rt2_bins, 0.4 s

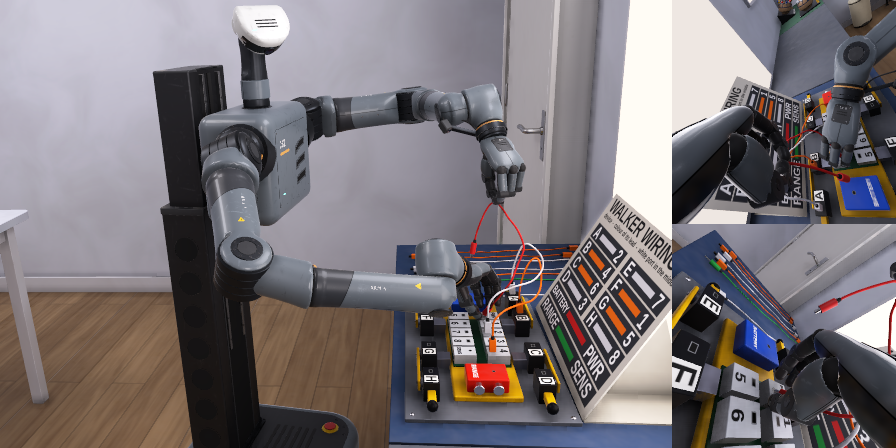R 566 -154 62, 34 21 -92, 23 93 30, 20, tips 19 29 123, 25 65 124, 6 66 124, -14 64 121. L 593 -72 260, 0 -1 -100, -53 85 -1, 0, tips 17 -39 108, 24 -50 109, 6 -45 63, -14 -42 56. Base. Camera 609 -1358 623, -26 92 -30, 97 26 -5

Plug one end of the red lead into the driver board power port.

0 128 128 129 127 129 128 191 127 130 128 128 127 128 128 127 128 128 128 128 128 128 128 128 128 128 255 128 128 128 128 128 128 128 128 128 128 128 128 128 128 128
